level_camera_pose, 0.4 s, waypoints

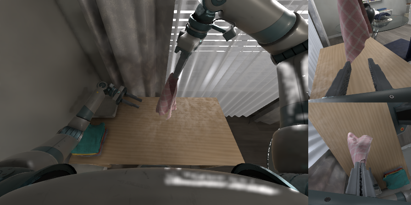R 99 295 361, -16 98 6, -58 -5 -81, 2. L -106 590 410, 91 32 -27, -29 0 -96, 44. Base. Head 0 54. Camera 1591, 0 82 58, 100 0 0
R525574340484598506442495419002 L473648352591532473471500404044 B500500500 E500500

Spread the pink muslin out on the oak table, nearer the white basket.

R525574342485598509429496430002 L474647349593531480479500402044
